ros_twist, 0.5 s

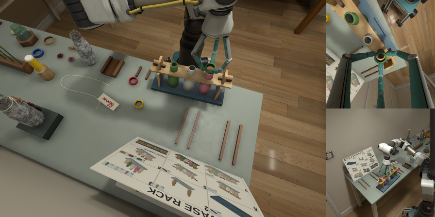R 476 -53 171, 12 9 -99, -8 99 8, 37, tips 0 -24 199, 22 13 199, -21 13 199. Base. Camera 846 -240 656, -41 1 -91, 7 100 -2

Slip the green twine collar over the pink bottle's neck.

twist: {linear: {x: 0.004, y: 0.003, z: -0.010}, angular: {x: -0.01, y: 0.07, z: 0.00}}
gripper: {position: 0.022}
thumb: {thumb_x: 0.000, thumb_y: 0.000, thumb_z: 0.000}
index: {index_x: 0.000, index_y: 0.000, index_z: 0.000}
middle: {middle_x: 0.000, middle_y: 0.000, middle_z: 0.000}
cmd_vel: {linear: {x: 0.000, y: 0.000}, angular: {z: 0.000}}
